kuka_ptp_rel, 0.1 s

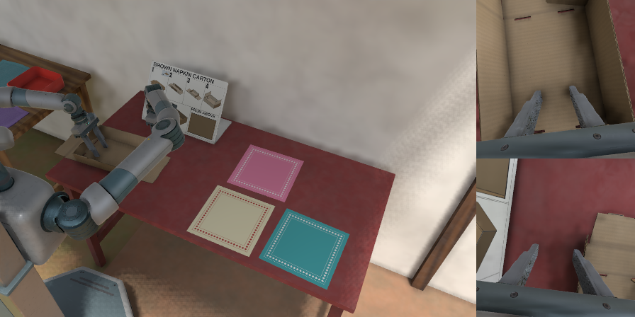R joints 102 21 -109 68 -74 81 -46, 739 -159 838, 0 0 -100, -100 1 0, 68. L joints 97 36 -101 106 102 -63 -24, 581 72 818, -1 -34 -94, -100 1 0, 55. Torso joints 548. Base. Camera -519 -985 2158, 67 23 -70, 34 -94 2

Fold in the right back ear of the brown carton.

R: PTP_REL {A1 0.39, A2 1.05, A3 -0.09, A4 2.58, A5 -0.34, A6 -0.30, A7 1.48}
R: GRIP(76.4)
